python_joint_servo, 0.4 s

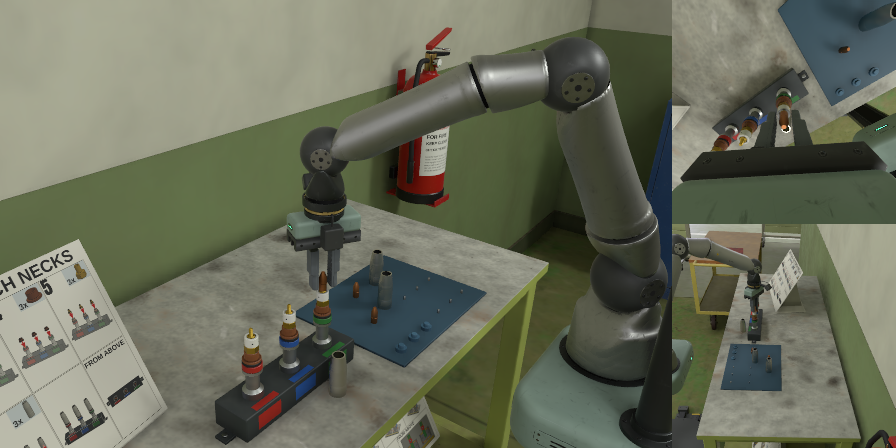R joints -58 22 -26 98 10 62 59, 440 308 993, 0 0 -100, -50 -87 0, 21. Torso joints 461. Base. Camera -137 1035 1525, 55 -72 -42, -79 -61 2
arm.servo_j([-1.012, 0.391, -0.452, 1.705, 0.183, 1.089, 1.024])
arm.gripper.move(0.021)
torso.move(0.461)
base.move(0.000, 0.000, 0.000)

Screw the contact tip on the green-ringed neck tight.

arm.servo_j([-0.985, 0.388, -0.420, 1.702, 0.175, 1.090, 0.884])
arm.gripper.move(0.000)
